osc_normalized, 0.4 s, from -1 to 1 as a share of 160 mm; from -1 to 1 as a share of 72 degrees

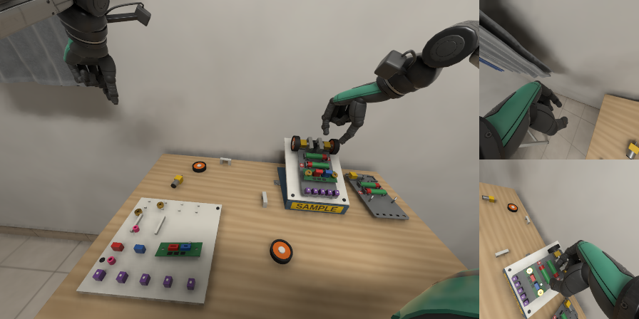R 441 -401 1083, 1 -3 -100, 99 11 1, 19, tips 15 23 124, 15 71 126, 6 43 74, -10 41 66, -21 39 59. L 698 115 1123, 0 0 -100, -88 -47 0, 12, tips 15 -28 124, 15 -66 125, 6 -44 74, -10 -40 66, -21 -39 59. Base. Head -20 26. Camera 165 -32 1266, 75 -31 -58, -34 -94 6

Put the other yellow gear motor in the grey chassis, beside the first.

[0.109, 0.373, -0.018, 0.005, 0.000, 0.107, 0.62, 0.000, 0.000, 0.000, 0.000, 0.000, 0.000, 0.000, 0.000, 0.000, 0.000, 0.000, 0.000, 0.000, 0.000, 0.000, 0.000, 0.000, 0.000, 0.000, 0.000, 0.000, 0.74, 0.000, 0.000, 0.000, 0.000, 0.000, 0.000, 0.000, 0.000, 0.000, 0.000, 0.000, 0.000, 0.000, 0.000, 0.000, 0.000, 0.000, 0.000, 0.000, 0.000]
